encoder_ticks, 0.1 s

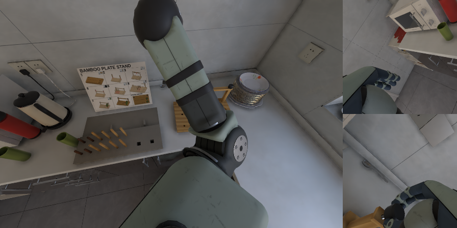R joints 136 -1 -44 123 -13 14 28, 417 -474 1006, 1 -3 -100, 62 -78 3, 21, tips 13 22 104, 19 55 105, 5 57 105, -8 36 47. L joints 157 -8 -58 121 -31 -10 6, 411 456 1155, 1 0 -100, -82 -58 -1, 81, tips 13 10 103, 18 -89 104, 3 -89 105, -11 -90 102. Torso joints 780. Base. Head -48 56. Camera 101 -52 1501, 37 -41 -83, -74 -67 0
3601,2038,1547,3445,1904,2205,2364,21,13,22,104,19,55,105,5,57,105,-8,36,47,3837,1955,1390,3419,1696,1930,2117,81,13,10,103,18,-89,104,3,-89,105,-11,-90,102,780,0,0,2048,1502,2691

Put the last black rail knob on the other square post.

3580,2036,1559,3448,1917,2233,2380,6,15,44,97,18,43,101,4,46,101,-8,36,47,3838,1955,1389,3420,1696,1930,2116,81,13,10,103,18,-89,104,3,-89,105,-11,-90,102,780,0,0,2048,1504,2690
